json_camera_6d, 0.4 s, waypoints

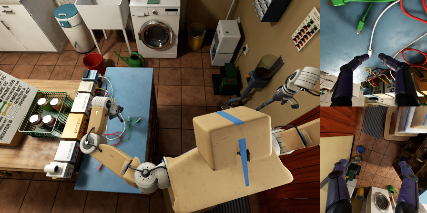R 603 -3 904, 3 48 88, -97 23 -9, 126, tips 0 -74 146, 0 74 147. L -287 51 1119, -8 20 98, -74 65 -19, 22, tips 0 20 146, 0 -19 147. Base. Camera 1077, -3 -48 -88
{"right": {"position": [0.603, -0.003, 0.904], "rotation": [0.243, 0.848, -0.471, -0.970, 0.227, -0.090], "gripper": 0.126, "thumb": [0.000, -0.074, 0.146], "index": [0.000, 0.074, 0.147]}, "left": {"position": [-0.287, 0.051, 1.119], "rotation": [0.672, 0.734, -0.098, -0.737, 0.649, -0.191], "gripper": 0.022, "thumb": [0.000, 0.020, 0.146], "index": [0.000, -0.019, 0.147]}, "base": [0.000, 0.000, 0.000]}

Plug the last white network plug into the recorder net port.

{"right": {"position": [0.603, -0.004, 0.904], "rotation": [0.243, 0.848, -0.470, -0.970, 0.227, -0.092], "gripper": 0.126, "thumb": [0.000, -0.074, 0.146], "index": [0.000, 0.074, 0.147]}, "left": {"position": [-0.277, 0.035, 1.131], "rotation": [0.592, 0.796, -0.123, -0.793, 0.549, -0.263], "gripper": 0.022, "thumb": [0.000, 0.020, 0.146], "index": [0.000, -0.019, 0.147]}, "base": [0.001, 0.000, 0.000]}
